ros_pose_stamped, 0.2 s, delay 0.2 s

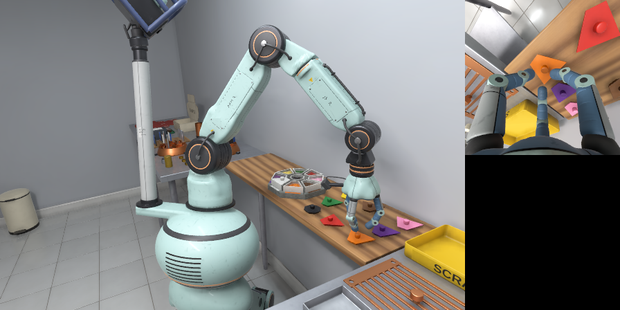R -62 -458 58, 0 0 -100, 90 -44 0, 30, tips 0 -23 146, 20 11 146, -20 11 146. Camera -854 -420 512, 88 36 -29, 36 -93 -9
pose: {position: {x: -0.0623, y: -0.4575, z: 0.0581}, orientation: {x: 0.849, y: 0.528, z: -0.001, w: 0.001}}
gripper: {position: 0.0298}
thumb: {thumb_x: 0.0000, thumb_y: -0.0230, thumb_z: 0.1464}
index: {index_x: 0.0198, index_y: 0.0115, index_z: 0.1465}
middle: {middle_x: -0.0198, middle_y: 0.0113, middle_z: 0.1463}

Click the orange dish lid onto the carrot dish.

pose: {position: {x: -0.0571, y: -0.4557, z: 0.0429}, orientation: {x: 0.849, y: 0.528, z: -0.002, w: 0.001}}
gripper: {position: 0.0300}
thumb: {thumb_x: 0.0000, thumb_y: -0.0227, thumb_z: 0.1464}
index: {index_x: 0.0197, index_y: 0.0119, index_z: 0.1464}
middle: {middle_x: -0.0192, middle_y: 0.0111, middle_z: 0.1463}
